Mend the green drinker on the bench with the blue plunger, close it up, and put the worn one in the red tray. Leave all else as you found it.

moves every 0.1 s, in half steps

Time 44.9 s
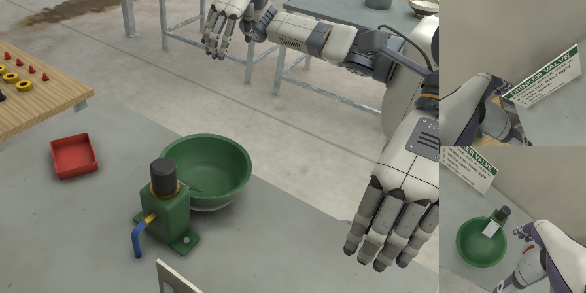C541 R514587441500600500441500419096t515488623i521606624m504606625r487607622l472604602e537600514 L553584318500600500559500580096t515512623i521394624m504394625r487393622l472396602e642569323

hold
B500496500
B500487500
B500475500
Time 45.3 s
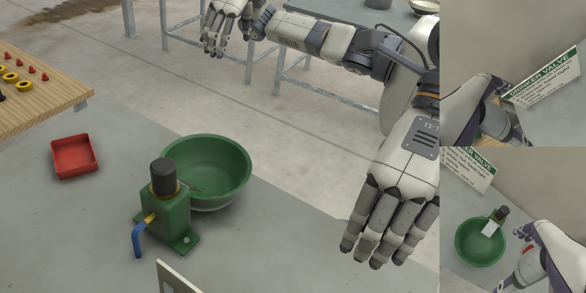C541 R512587442500600500441500419096t515488623i521606624m504606625r487607622l472604602e535600515 L551584319500600500559500581096t515512623i521394624m504394625r487393622l472396602e641569324

B500462500
B500451500
B499444500
B499438501
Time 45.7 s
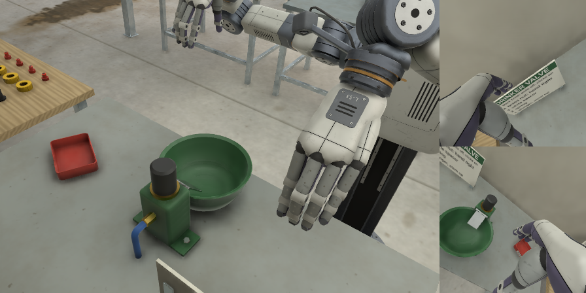C541 R494587456500600500441500419096t515488623i521606624m504606625r487607622l472604602e519600527 L532584333500600500559500581096t515512623i521394624m504394625r487393622l472396602e625569336

B500437501
B500437500
B500440500
B500446500
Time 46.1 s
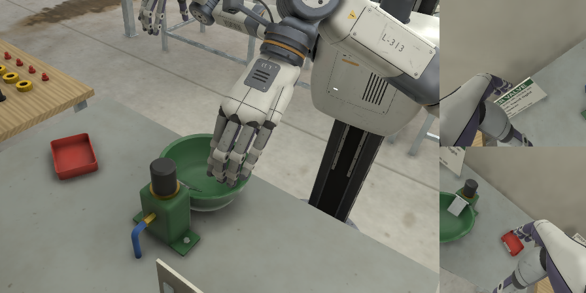C541 R474587470500600500441500419096t515488623i521606624m504606625r487607622l472604602e497600543 L513584347500600500559500581096t515512623i521394624m504394625r487393622l472396602e603569352

B499454500
B499464500
B500476500
B500489500
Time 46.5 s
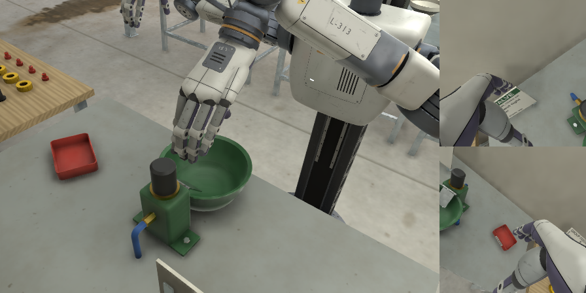C541 R460587481500600500441500419096t515488623i521606624m504606625r487607622l472604602e484600553 L499584358500600500559500581096t515512623i521394624m504394625r487393622l472396602e590569362

hold
hold
hold
hold
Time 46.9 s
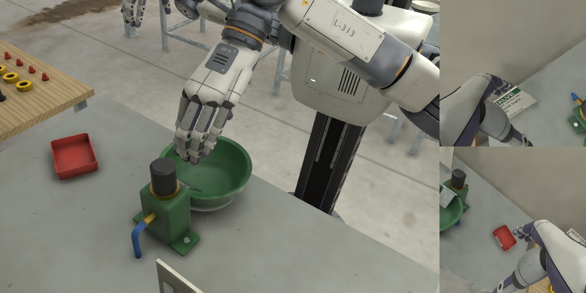C541 R462587480500600500441500419096t515488623i521606624m504606625r487607622l472604602e483600553 L500584357500600500559500581096t515512623i521394624m504394625r487393622l472396602e590569362

hold
hold
hold
hold
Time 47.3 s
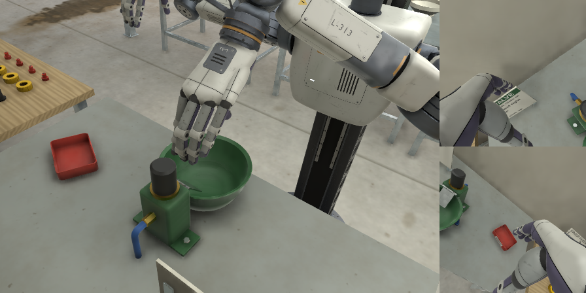C541 R461587480500600500441500419096t515488623i521606624m504606625r487607622l472604602e483600554 L500584357500600500559500581096t515512623i521394624m504394625r487393622l472396602e589569362

hold
hold
hold
Ri499500500m500490500r500497501
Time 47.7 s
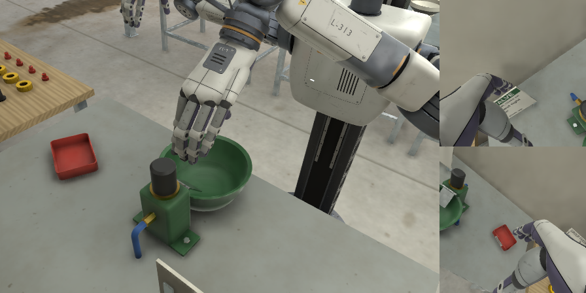C541 R461587480500600500441500419096t515488623i521606624m504606625r487607622l472604602e483600554 L500584357500600500559500581096t515512623i521394624m504394625r487393622l472396602e589569362

Ri497500500m500466493r500476499l501488505
Ri495500500m501445471r501442481l504457504
Ri495500500m502450457r502439455l507437481
Rm502472461r503460449l506449456
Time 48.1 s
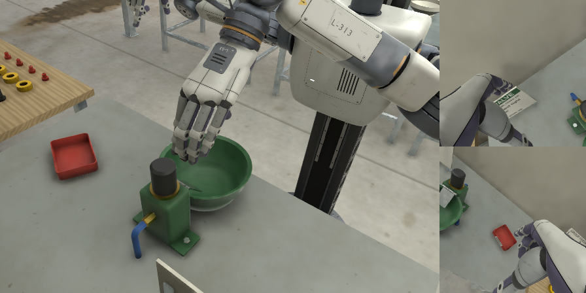C541 R461587480500600500441500419073t515488623i516605624m505548592r489544592l477549598e483600554 L500584357500600500559500581096t515512623i521394624m504394625r487393622l472396602e589569362

Rm501491479l503476456
Rm501498492l500498474
Rm500499494l500500494
Rr500501496l500501497
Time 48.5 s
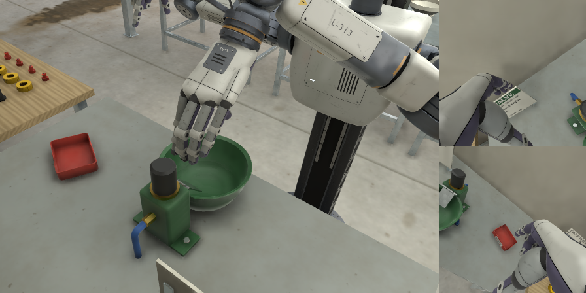C541 R461587480500600500441500419072t515488623i515605624m506543576r490539569l478538562e483600554 L500584357500600500559500581096t515512623i521394624m504394625r487393622l472396602e589569362

Rm500500497
Rr500500498l501500498
R498502501r500500499l501500499
R494504500499502498500
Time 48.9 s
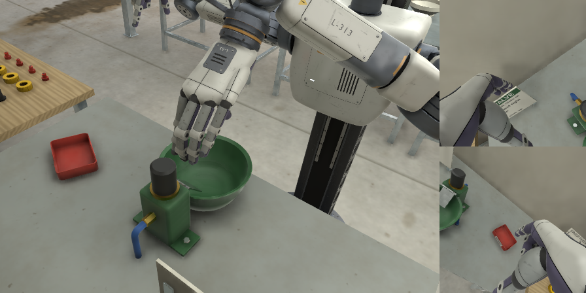C541 R461587480500600500441500419072t515488623i515605624m506543574r490540566l479539560e483600554 L500584357500600500559500581096t515512623i521394624m504394625r487393622l472396602e589569362

R490506501497502499500
R487506500497502499500e499510498
R485508501497502497500e496512493
R483510499497504497500e496516495
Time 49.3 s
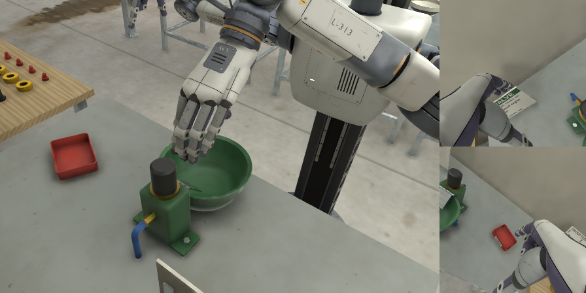C541 R458589480502600498439500420072t515488623i515605624m506543574r490540566l479539560e483602553 L500584357500600500559500581096t515512623i521394624m504394625r487393622l472396602e589569362

R479514499495504497500e499520496
R476514497494504496500e499518496
R476516497494504496500e498520494
R473520496496504495500e495522491
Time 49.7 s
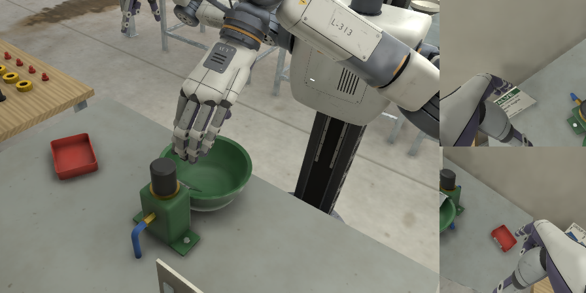C541 R454592480505600494437499422072t515488623i515605624m506543574r490540566l479539560e483606552 L500584357500600500559500581096t515512623i521394624m504394625r487393622l472396602e589569362

R472522492496502495500e491526486
R470524487494502496500e490524482
R469526483494502496500e490524482
R470528480494502496500e493524484
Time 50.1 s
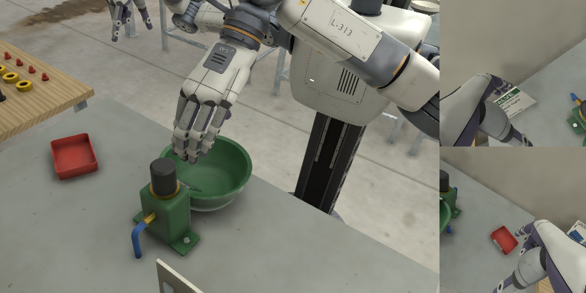C541 R447597476509599491436499423072t515488623i515605624m506543574r490540566l479539560e481611549 L500584357500600500559500581096t515512623i521394624m504394625r487393622l472396602e589569362

R472528478496500495500e489524478
R472526473496500495500e485522473
R472528467497498497500e484524471
R472528461497498497500e484522470
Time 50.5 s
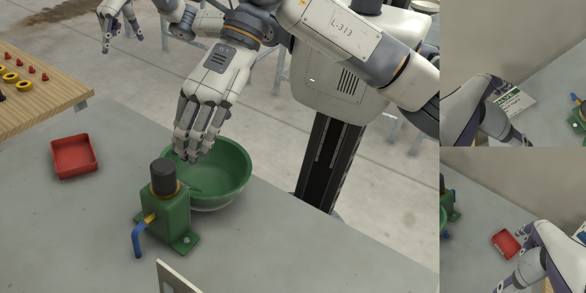C541 R442603470512599488437499423072t515488623i515605624m506543574r490540566l479539560e478616544 L500584357500600500559500581096t515512623i521394624m504394625r487393622l472396602e589569362

R476526457499498498500e480516464
R477522455499496498500e479514463
R480520452500494500500e479510461
R481518449501494502500e482510464
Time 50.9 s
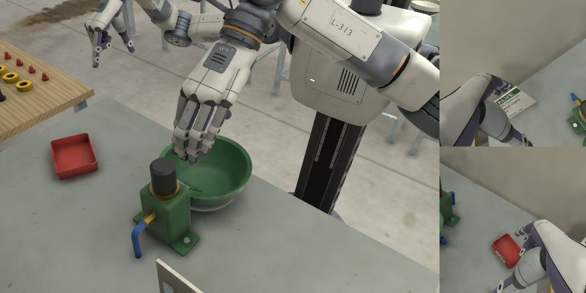C541 R437608460514598489439500421072t515488623i515605624m506543574r490540566l479539560e474618536 L500584357500600500559500581096t515512623i521394624m504394625r487393622l472396602e589569362

R483516449501494502500e481508462
R485512448503496503500e481504462
R487510447504494505500e481500460
R490506449504494505500e482494464
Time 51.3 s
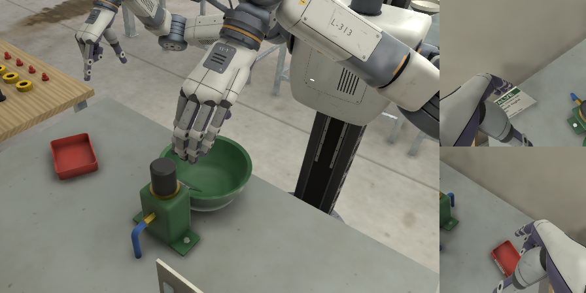C541 R434610449512599492442500418072t515488623i515605624m506543574r490540566l479539560e470618528 L500584357500600500559500581096t515512623i521394624m504394625r487393622l472396602e589569362

R490502451504494505500
R491500454504494507500
R491498459504496507500e486490471
R492498463504496507500e488486475
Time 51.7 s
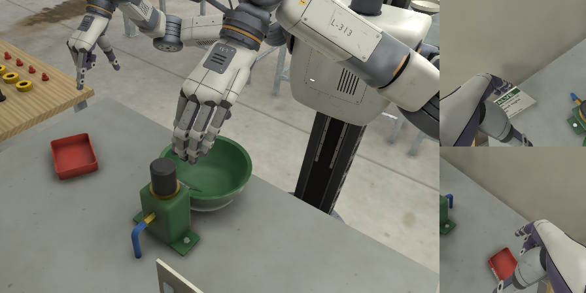C541 R433610441508600495445500416072t515488623i515605624m506543574r490540566l479539560e467616520 L500584357500600500559500581096t515512623i521394624m504394625r487393622l472396602e589569362

R493496466504496507500e489484478
R496494470502496508500e492488482
R496494474502498508500e492488482
R496496480504498505500e494488487
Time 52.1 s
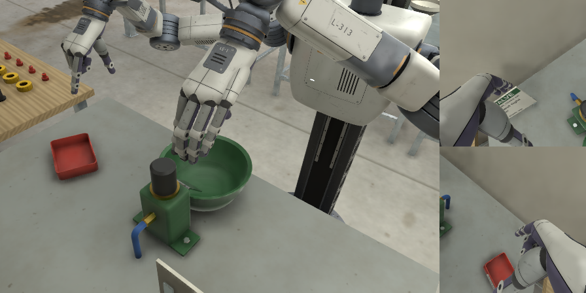C541 R431609434503600498448500415072t515488623i515605624m506543574r490540566l479539560e465613516 L500584357500600500559500581096t515512623i521394624m504394625r487393622l472396602e589569362

R497496484504498505500e494488489
R496496489e496488495
R498498492501500504500
R499498496501500502500
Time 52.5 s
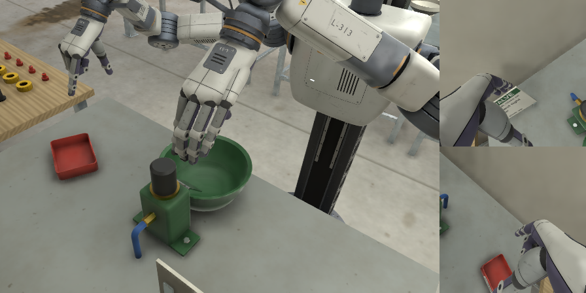C541 R431609432500600500448500415072t515488623i515605624m506543574r490540566l479539560e464611514 L500584357500600500559500581096t515512623i521394624m504394625r487393622l472396602e589569362

hold
hold
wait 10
R500500500500508500500t500506502i500488502 L488518514500508500500t500494501i500506501m500507500r500507500l500505503
R500500500500516500500t500512502i500483502 L474538530500516500500t500489501i500512501m500512500r500512500l500509505
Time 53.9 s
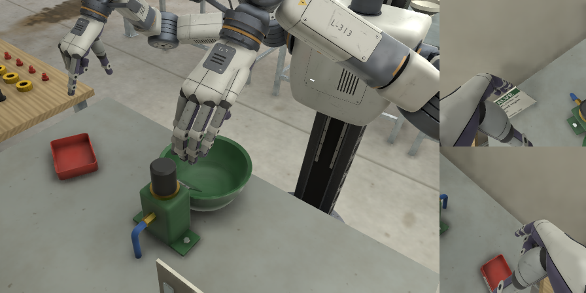C541 R431608432500600500447500416070t515489623i515603624m506543574r490540566l479539560e464611514 L499585358500600500561500579096t515511623i521396625m504395625r488394622l472396603e589570362

R500500500500524500500t500511501i500484501 L462556544500524500500t500487501i500514501m500512500r500512500
R500502500500530500500t500511500i500489500 L455564550500528500500i500508500m500506500r500506500l501506503
R500502500500534500500t500509500i500496500 L453570555500530500500t500483501i500507501m500504500r500506500l501505502
R500500500500534500500t500510500i500495500 L453570555500530500500t500497500i500502500m500505500l500503501
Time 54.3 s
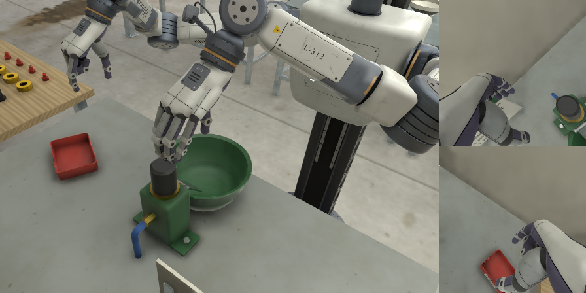C541 R431609432500600500430500428047t515503625i515585626m506543574r490540566l479539560e464611513 L490598368500600500575500566074t515496625i521409626m504406625r488406622l472406607e584578363

R500500500500532500500t500505500i500494500 L453570555500530500500t501480499i500510500m500506500l500503501e473532515
R502500499500532500500t501523498i502474496m500500498r500501498l500500498 L455568555500530500500t500505499i500500499m500503500e482514514
R500500500500530500500t500502500i500499500m499500500r500501500l499500500 L460562547501528502500e490498509
R500500500500526500500t500502500i500501500m500500501l500500501 L469554535501524502500i500495500e492490509
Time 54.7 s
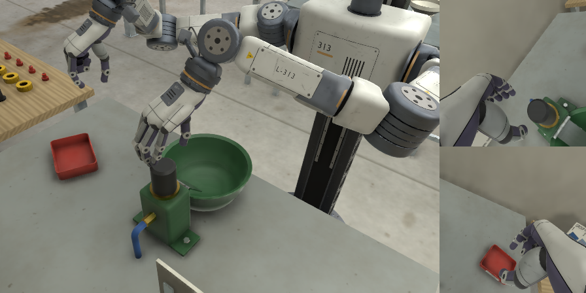C541 R431609432500600500416500446022t516519624i516569624m506543573r490541565l479539559e463611510 L480612379500600500587500549064t515491624i521413625m504411625r488410622l473411609e580582366

R502500499500520500500t500492500i499513501m500500501r500500501l500500501 L480552521e497496505
R502500499502514499500t499497500 L489554512500504500500t500501500i500499500e497506503
L494558506
L499558503
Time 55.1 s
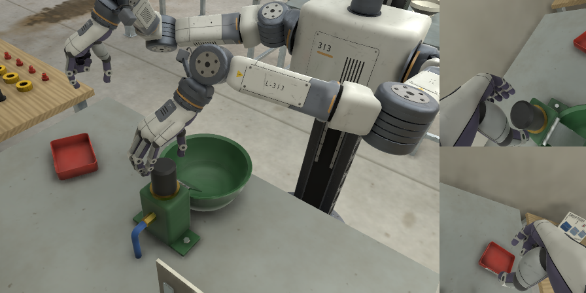C541 R431609432500600500410500456035t515512625i515581625m506543574r490541566l479539560e463611508 L477624382500600500590500543070t515496624i521411625m504411625r488410622l473411609e578583367

L500550500
L500540500t500493500i500506500m500506500r500506500l499503500
L500524500t500487500i500512500m500512500r500512500l499510500
L500514500i500512500m500512500r500512500
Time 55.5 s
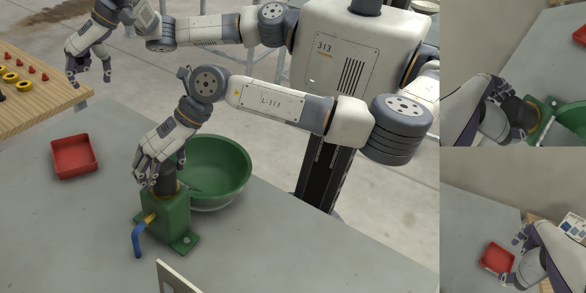C541 R431609432500600500410500456036t515512625i515581625m506543574r490541566l479539560e463611508 L477632382500600500590500543059t515490624i521416625m504416625r488415622l473416611e578588366

Lt500494500i500512500m500512500r500512500
Lt500502500i500512500m500512500r500512500l500507499
Lt501490499i500505499m500502499r500505500l500504500
Lt503464492i499515496m500507497
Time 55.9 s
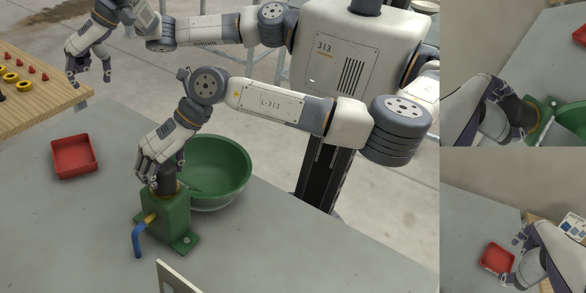C541 R431609432500600500410500456036t515512625i515581625m506543574r490541566l479539560e463611508 L477633382500600500590500543050t515490624i521426626m504426626r488429622l472426609e578588366

L503500501t506443478i499524492m500511495
L502492499t507439473i499530491m500515495
L499484498t507441472i499534489m501520494r500502500l500502500
L497474497501500502500i499536488m501522494r500504500l500504500
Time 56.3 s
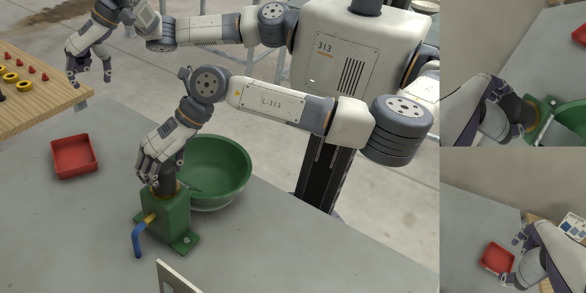C541 R431608432500600500410500456036t515512625i515581625m506543574r490541566l479539560e463611508 L478632383500600500590500543047t515484624i521422625m503423625r488428622l472426610e579587366

L497470499i499538487m501523493
L500468500
L498468501r501509498
L497470499
